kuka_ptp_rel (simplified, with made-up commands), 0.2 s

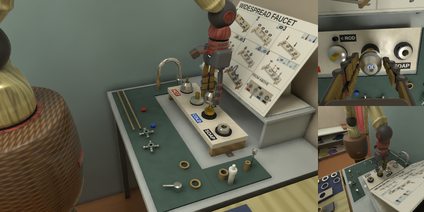R joints -13 27 30 77 0 45 -1, 655 143 141, 0 0 -100, 24 -97 0, 53. Torso joints 253. Camera 398 -597 599, 8 83 -55, 100 -10 -1

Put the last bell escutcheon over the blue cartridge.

PTP_REL {A1 -0.01, A2 0.43, A3 0.37, A4 0.00, A5 -0.01, A6 -0.81, A7 0.01}
GRIP(47.4)
